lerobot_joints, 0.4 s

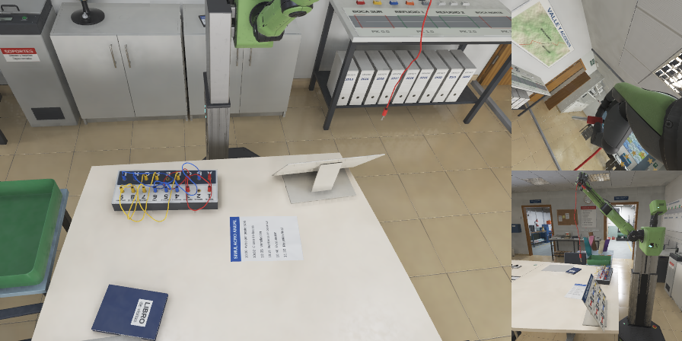R joints 4 133 31 82 115, 386 -539 973, 69 3 -72, 64 45 63, 2, tips 14 34 107, 19 56 108, 6 46 62, -10 43 56. Torso joints 830. Base. Camera -242 -1437 1358, 16 61 -77, 98 -16 8
{"j1.pos": 4.4, "j2.pos": 133.3, "j3.pos": 31.3, "j4.pos": 82.1, "j5.pos": 115.0, "grip.pos": 2, "thumb_x.pos": 14.4, "thumb_y.pos": 33.8, "thumb_z.pos": 106.6, "index_x.pos": 18.7, "index_y.pos": 56.2, "index_z.pos": 107.7, "middle_x.pos": 6.5, "middle_y.pos": 45.7, "middle_z.pos": 62.4, "ring_x.pos": -9.9, "ring_y.pos": 43.3, "ring_z.pos": 55.7, "t1.pos": 830.0, "forward.pos": 0.0, "left.pos": 0.0, "turn_left.pos": 0.0}

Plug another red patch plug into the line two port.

{"j1.pos": 4.3, "j2.pos": 133.4, "j3.pos": 31.3, "j4.pos": 82.2, "j5.pos": 115.0, "grip.pos": 0, "thumb_x.pos": 16.0, "thumb_y.pos": 42.8, "thumb_z.pos": 101.7, "index_x.pos": 20.6, "index_y.pos": 45.4, "index_z.pos": 100.9, "middle_x.pos": 6.5, "middle_y.pos": 45.7, "middle_z.pos": 62.5, "ring_x.pos": -9.9, "ring_y.pos": 43.3, "ring_z.pos": 55.7, "t1.pos": 830.0, "forward.pos": 0.0, "left.pos": 0.0, "turn_left.pos": -11.5}
